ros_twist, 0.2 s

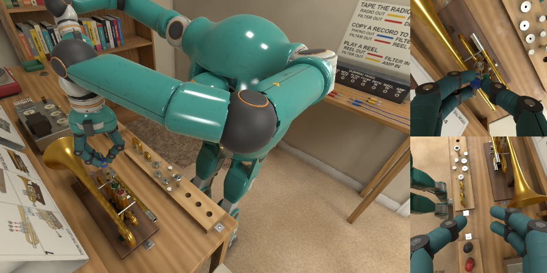R 366 -290 1071, 5 56 -82, 100 -10 0, 30, tips 0 -24 146, 12 23 147, -12 23 147. L 482 -19 1013, 2 -4 -100, -81 58 -4, 5, tips 0 11 145, 12 -11 147, -12 -11 146. Base. Camera 599 397 1397, -58 -51 -63, -69 72 6

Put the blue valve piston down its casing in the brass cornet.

right_twist: {linear: {x: 0.000, y: 0.000, z: 0.000}, angular: {x: 0.00, y: 0.00, z: 0.00}}
right_gripper: {position: 0.030}
right_thumb: {thumb_x: 0.000, thumb_y: 0.000, thumb_z: 0.000}
right_index: {index_x: 0.000, index_y: 0.000, index_z: 0.000}
right_middle: {middle_x: 0.000, middle_y: 0.000, middle_z: 0.000}
left_twist: {linear: {x: 0.000, y: 0.000, z: -0.061}, angular: {x: 0.00, y: 0.00, z: -0.09}}
left_gripper: {position: 0.000}
left_thumb: {thumb_x: 0.000, thumb_y: 0.000, thumb_z: 0.000}
left_index: {index_x: 0.000, index_y: 0.000, index_z: 0.000}
left_middle: {middle_x: 0.000, middle_y: 0.000, middle_z: 0.000}
cmd_vel: {linear: {x: 0.000, y: 0.000}, angular: {z: 0.00}}
